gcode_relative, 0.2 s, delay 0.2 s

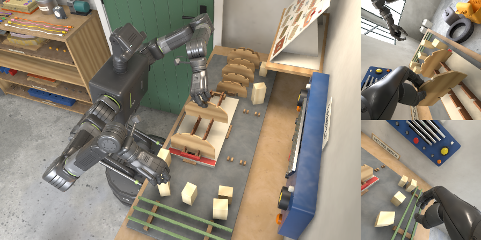R 455 -441 240, 3 0 -100, 100 0 3, 16, tips 15 32 124, 24 62 125, 7 62 125, -10 40 66, -21 39 60. L 486 -53 215, 42 -1 -91, -1 100 -1, 1, tips 15 -38 124, 23 -54 126, 6 -55 125, -10 -43 55, -22 -42 50. Base. Camera 755 -819 1071, -30 58 -76, 92 37 -8

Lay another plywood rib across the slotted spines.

T1 G91 G1 X-0.1 Y-0.3 Z0.0 A0.0 B0.0 C0.0 S15.2
T2 G91 G1 X-3.4 Y-26.3 Z-9.7 A0.0 B0.0 C0.0 S0.4
